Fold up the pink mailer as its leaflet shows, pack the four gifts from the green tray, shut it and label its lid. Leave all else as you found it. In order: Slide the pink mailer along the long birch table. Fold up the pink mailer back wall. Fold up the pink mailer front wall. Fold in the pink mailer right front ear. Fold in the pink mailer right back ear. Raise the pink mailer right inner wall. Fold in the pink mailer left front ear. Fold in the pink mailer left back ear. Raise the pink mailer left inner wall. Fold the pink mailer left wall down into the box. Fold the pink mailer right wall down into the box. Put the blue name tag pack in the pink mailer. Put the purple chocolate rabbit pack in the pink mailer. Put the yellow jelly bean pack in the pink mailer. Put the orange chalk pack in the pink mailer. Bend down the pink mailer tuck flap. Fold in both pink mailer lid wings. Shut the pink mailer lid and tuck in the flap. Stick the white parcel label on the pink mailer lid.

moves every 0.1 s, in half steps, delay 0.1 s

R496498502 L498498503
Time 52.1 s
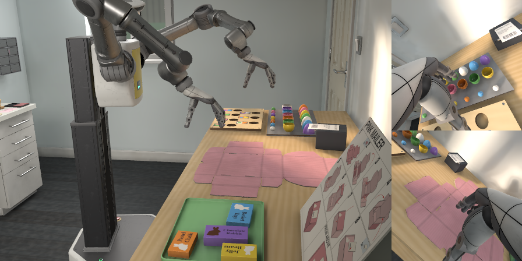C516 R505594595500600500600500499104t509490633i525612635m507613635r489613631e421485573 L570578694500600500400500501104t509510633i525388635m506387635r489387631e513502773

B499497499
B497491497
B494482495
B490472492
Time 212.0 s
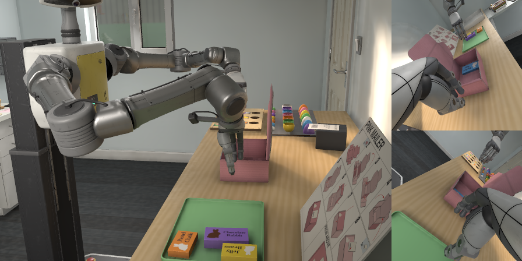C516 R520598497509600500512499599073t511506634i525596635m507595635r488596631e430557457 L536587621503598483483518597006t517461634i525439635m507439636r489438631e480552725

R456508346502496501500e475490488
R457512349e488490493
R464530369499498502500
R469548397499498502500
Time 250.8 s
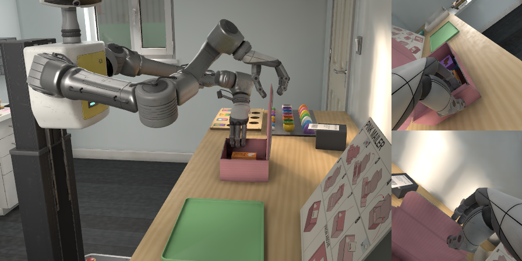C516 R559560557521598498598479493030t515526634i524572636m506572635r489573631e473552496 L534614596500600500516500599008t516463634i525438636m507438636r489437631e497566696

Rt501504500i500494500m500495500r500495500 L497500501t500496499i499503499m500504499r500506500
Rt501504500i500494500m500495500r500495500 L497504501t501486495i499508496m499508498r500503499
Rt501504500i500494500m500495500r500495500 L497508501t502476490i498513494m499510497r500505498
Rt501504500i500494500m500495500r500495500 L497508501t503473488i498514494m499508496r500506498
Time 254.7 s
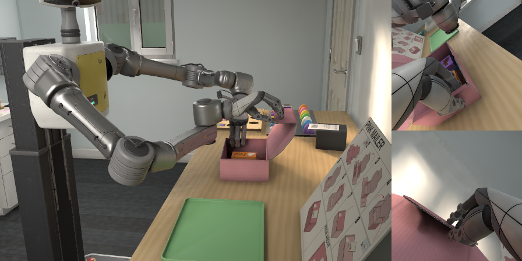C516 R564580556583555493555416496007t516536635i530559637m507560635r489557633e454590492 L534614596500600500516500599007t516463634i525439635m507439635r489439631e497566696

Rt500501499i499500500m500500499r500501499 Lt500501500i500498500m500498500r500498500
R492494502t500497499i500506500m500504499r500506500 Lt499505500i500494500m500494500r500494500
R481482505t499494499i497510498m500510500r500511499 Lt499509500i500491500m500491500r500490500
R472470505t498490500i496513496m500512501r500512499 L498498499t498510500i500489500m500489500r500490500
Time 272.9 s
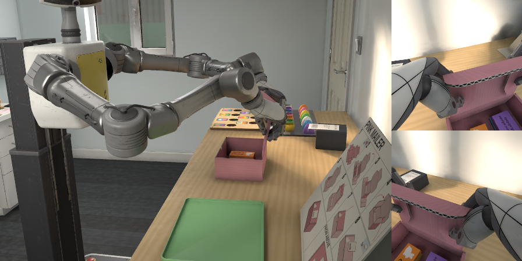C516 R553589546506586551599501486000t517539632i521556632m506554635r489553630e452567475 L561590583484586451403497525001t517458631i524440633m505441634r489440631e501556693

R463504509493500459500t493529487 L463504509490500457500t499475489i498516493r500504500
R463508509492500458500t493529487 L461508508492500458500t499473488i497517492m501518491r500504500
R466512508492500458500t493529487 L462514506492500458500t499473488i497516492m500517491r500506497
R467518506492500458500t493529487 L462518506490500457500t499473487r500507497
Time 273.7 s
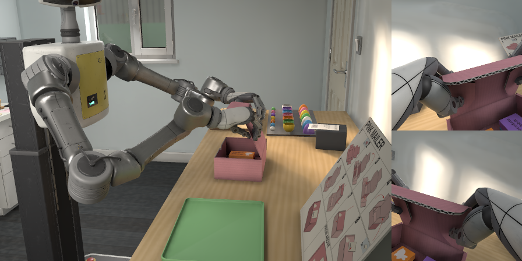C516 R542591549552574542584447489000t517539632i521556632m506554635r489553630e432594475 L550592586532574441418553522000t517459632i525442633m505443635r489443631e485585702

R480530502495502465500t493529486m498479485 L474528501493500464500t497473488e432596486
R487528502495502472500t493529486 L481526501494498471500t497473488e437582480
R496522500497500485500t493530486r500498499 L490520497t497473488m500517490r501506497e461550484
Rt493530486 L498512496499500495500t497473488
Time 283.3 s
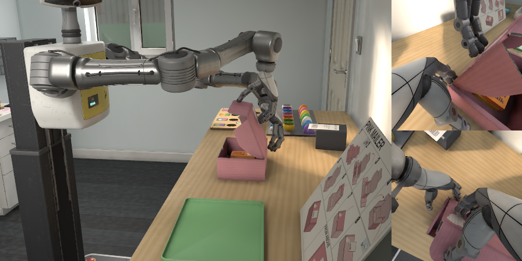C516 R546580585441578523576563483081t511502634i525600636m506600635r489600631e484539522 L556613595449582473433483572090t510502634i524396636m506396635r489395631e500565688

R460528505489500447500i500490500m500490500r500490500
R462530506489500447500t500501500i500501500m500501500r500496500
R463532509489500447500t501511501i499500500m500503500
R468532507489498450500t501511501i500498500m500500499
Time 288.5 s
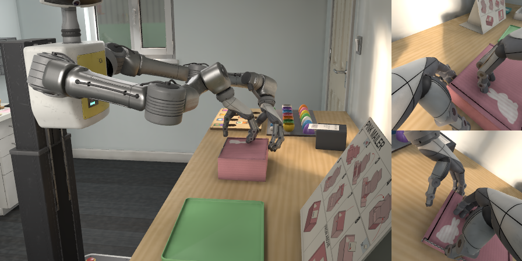C516 R535604588486598514596517478067t512508634i525590635m506593635r489590631e477555506 L556612595450582473433483572090t510502634i525396635m506396635r489395631e500565688

Rm500500501
hold
Li501502501
R496504500t500503500i500498500m500499501r500498500 L499496502i500501500m500502500r500502500
R494486499t501507501i500494501m500495501r500495500 L507486516t501497500i500501500m500505500r500505500
R495464497501498503500t501509500i500491500m500491500r500492500 L516474532t501493500i500499500m500508500r500508500
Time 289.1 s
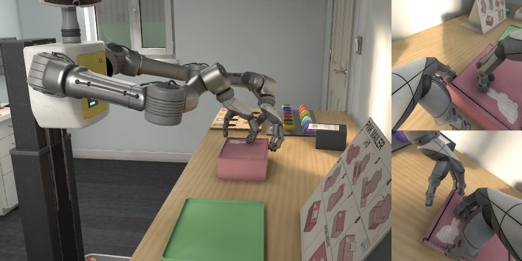C516 R535604587486598513596516478066t512508634i525590635m507593635r489590631e477556506 L556612595450582473433483572090t510502634i525396636m506396635r489396631e500565688

R492442482500490500500t502510500i500490500m500489500r500490500e497460477 L524456551502498497500t502491500i500499500m500510500r500510500
R488436461499478497500t502511500i500489500m500489500r500489500 L524446560506494494500t502490500m500511500r500510500
R480444422500460496500t502510500i500489500m500490500r500489500 L513442549517482487500t502490500m500511500r500510500
R473458390499444495500t501509500i500495500m500490500r500495500 L499448527528470479500t502490500m500511500r500511500
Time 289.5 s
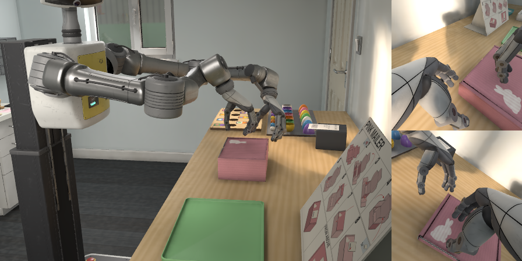C516 R534594582485598512598516489039t514522634i525576636m507579636r489576631e473548496 L562604606453584473430483569072t512491634i525395635m506410635r489409631e499558695

R468466371497434494500t501508500i500496500m500495500r500496500 L484454507536462470500t502491500m500511500r500511500
R465468367497430494500t500502500m500495500 L479456497539458465500t501491500m500511500r500511500
R467468368496430495500t500503500 L471454495535456458500t501491500m500505500r500505500
R467468368496430495500t500505499i499496499m500497499 L468452496529458450500t501491500m500505500r500505500
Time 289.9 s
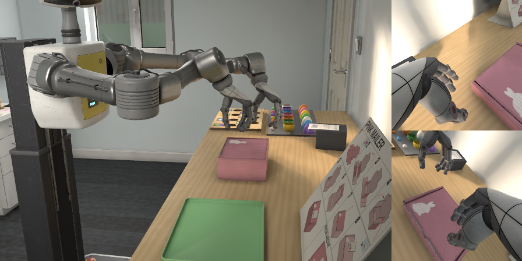C516 R528587557487599503593512534024t515530634i525570636m507570636r489570631e455542472 L560595609478597486411486543053t514479634i525395635m506424635r489423631e498548701

R466470370499432495500t500500501i500499500m500499500 L463450497514468439500t500499499i500504500m500502499r500493500
R468470371499432495500t500500501 L459450500500480431500t501487497i499513501m500506499r500494500
R470470379499436495500t500499500i500502500m500501500 L455454502489492427500t500499500i500502500m500502500r500504500
R473472395496442495500i500501500e453476473 L457458503484500427500t500500501i500501500r500505500
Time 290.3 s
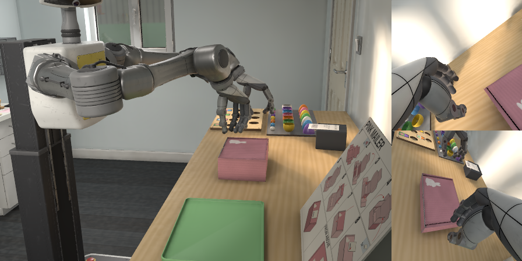C516 R523582533491600496572509569021t515531635i525568635m507569635r489570631e442537461 L556586608518598494405518524042t515472633i525401636m506427635r489419631e496550704

R478480421497456498500 L459462504482504430500t499503501i501502499r500505500
R487486446498470499500 L463466504484504436500i500508499r500503500e469566522
R493494473500484500500 L470476504486504448500t500499500i500510500e474556513
L480486502491502463500i500510500e483540506
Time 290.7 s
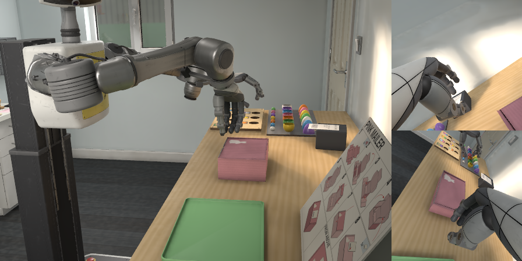C516 R518577515497600493545508589022t515532634i525570635m507570635r489570631e433534457 L548575608565573482429568519037t515471634i525408635m506428635r489426632e489565711

L490494501496500479500i500510500
L497500501499500493500i500510500
R497498501 Li500510500
Lt500494499i500503500m500502500
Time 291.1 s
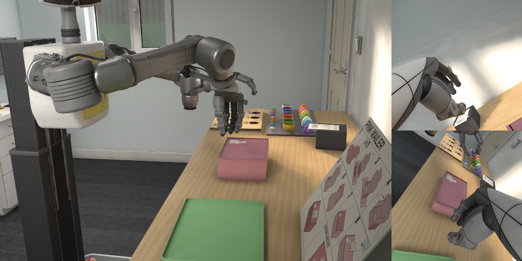C516 R518577515496600493544508589022t515532634i525569635m507570635r489570631e433534457 L547574608574564480438577517031t515471634i525419635m506428635r489427631e488568711

Lt502479494i499508498m500506498
Lt500501500i500502500m500499500
R499498502 L499498502i500503501
Lt498512503
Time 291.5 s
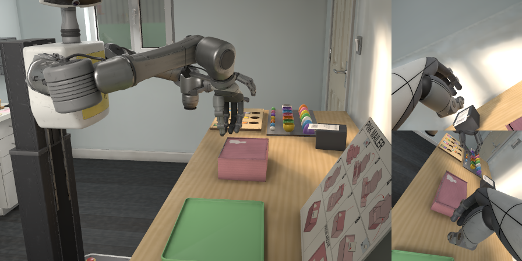C516 R518577514496600493544508589022t515532634i525569635m507570635r489570631e433534457 L547574608574564480438577517018t517463632i524427635m506430634r489427631e488568711

L498498503
hold
hold
hold
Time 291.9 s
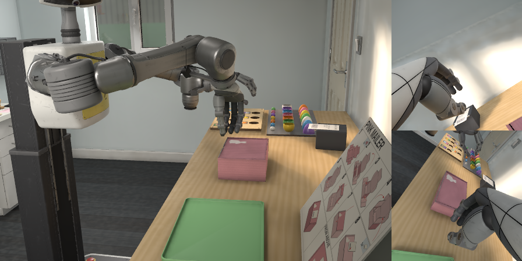C516 R518577514496600493544508589022t515532634i525569635m507570635r489570631e433534457 L547574609574564480438577517026t515471634i524428636m506428635r489427631e487567711

B500504500
B500517501
B500533502
R501496514497500501500 B500545502
B500549502
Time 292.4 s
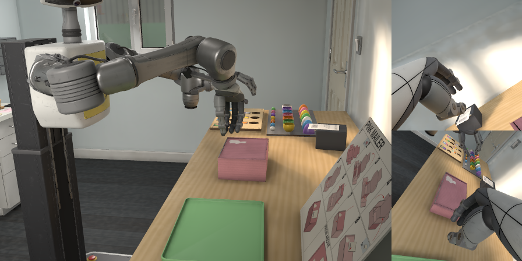C516 R520578522496600493544508589022t515532634i525569635m507570635r489570631e437534468 L549574616574564480438577517026t515471634i524428636m506428635r489427631e489567723

B500543502
L497498494 B499528501
hold
hold
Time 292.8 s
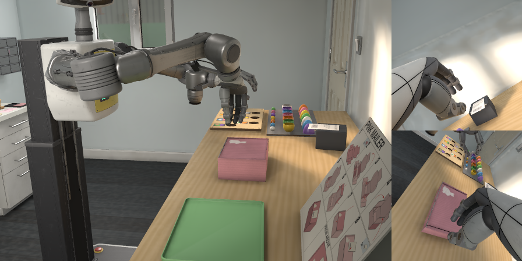C516 R524577541496600491543510590022t515532634i525569635m507570635r489570631e439534481 L552574635574564480438577516026t515471634i524428636m506428635r489427631e491568735

hold
hold
hold
hold
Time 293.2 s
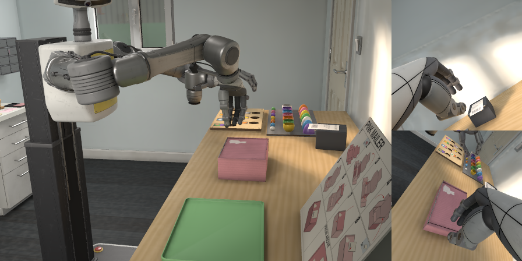C516 R523578538496600492544509590022t515532634i525569635m507570635r489570631e439534480 L552574632574564480438577517026t515471634i524428636m506428635r489427631e491568735

hold
hold
hold
hold
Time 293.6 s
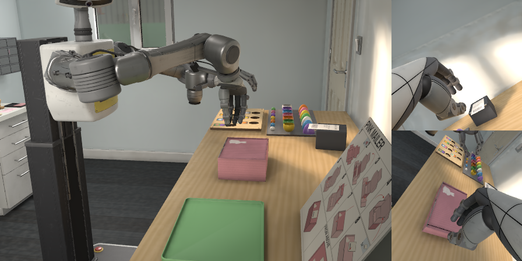C516 R524577539496600492543509590022t515532634i525569635m507570635r489570631e439534480 L552574633574564480438577517026t515471634i524428636m506428635r489427631e491568735

L516508504
L538520506500502500500
L569538505500504500500e497508501
L593552507500506500500e500510496
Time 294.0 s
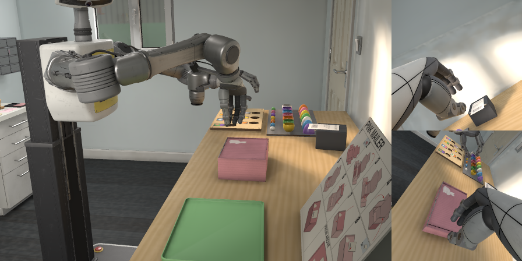C516 R524577539496600492544509590022t515532634i525569635m507570635r489570631e439534480 L557577633574564480438577518026t515471634i524428636m506428635r489427631e491568735

L610562510498506499500e503516486
L616566511498506499500e507524476
L614564510500506500500e511530465
L609562507500506500500e513534457
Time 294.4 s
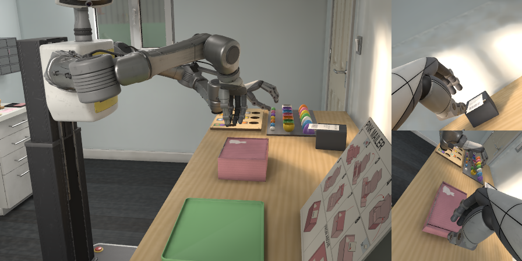C516 R524577539496600492544509590022t515532634i525569635m507570635r489570631e439534480 L580590634573564477439577520026t515471634i524428636m506428635r489427631e492572731

L591554499e515534449
L569546491498502499500e514534448
L552536486e512528451
L539528488500500500500
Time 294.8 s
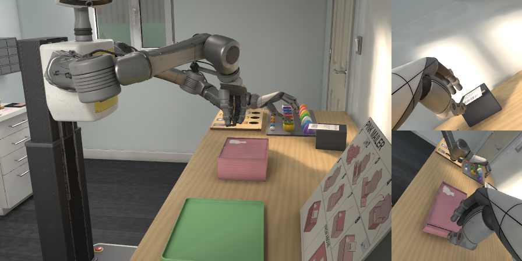C516 R524578539496600492544509590022t515532634i525569635m507570635r489570631e439534480 L596600634572564475439577521026t515471634i524428636m506428635r489427631e494577724

L520514493
L505504499
hold
hold
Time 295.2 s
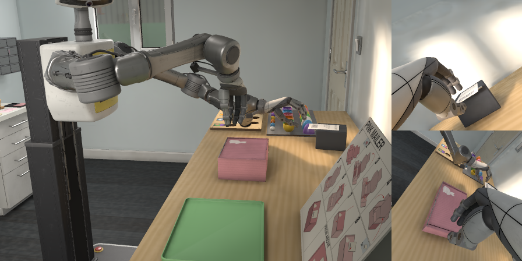C516 R524577539496600492543509590022t515532634i525569635m507570635r489570631e439534480 L602604632572564475439577521026t515471634i524428636m506428635r489427631e496580719

hold
L515506495
L531514490
L536516486
L532510488
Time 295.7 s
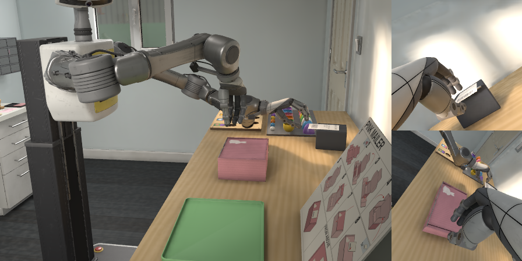C516 R523577539496600492544509590022t515532634i525569635m507570635r489570631e439534480 L605605631572564475439577521026t515471634i524428636m506428635r489427631e497581715

L528504491
L522500494
L512498495
hold
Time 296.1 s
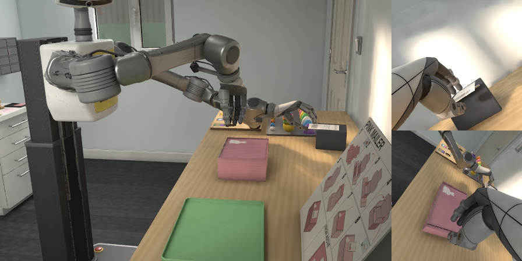C516 R524578539496600492543509590022t515532634i525569635m507570635r489570631e439534480 L612607628572564475439576521026t515471634i524428636m506428635r489427631e498583708

hold
hold
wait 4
Lt501496500i500505499m500503500r500504500
L500496500t501494500i500506499m500504500r500505500
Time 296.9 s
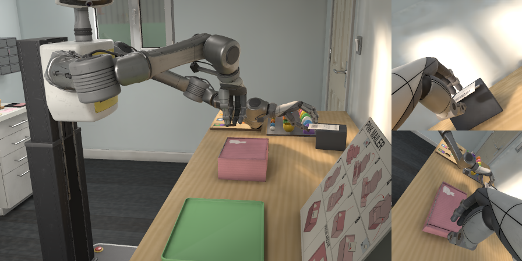C516 R524578538496600492544509590022t515532634i525569635m507570635r489570631e439534480 L612607628572564475439577521026t515471634i524428636m506428635r489427632e499583707

Li500506500m500504500r500506500
Lt501496500i500504500m500504500r500506500
Lt501496500i500504500m500504500r500506500
Lt501496500i500505500m500505500r500506500
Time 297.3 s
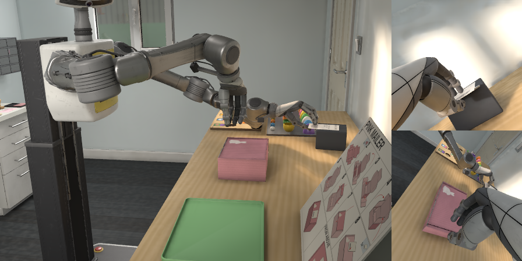C516 R524578538496600492544509590022t515532634i525569635m507570635r489570631e439534480 L612607628572564475439576521012t516464634i525436635m506434635r489436632e499583707

Lt501496500i500504500m500505500r499506500
Lt501496500i500505500m500505500r499506500
Lt501496500i500505500m500505500r500505500
Lt501496500i500502500m500505500
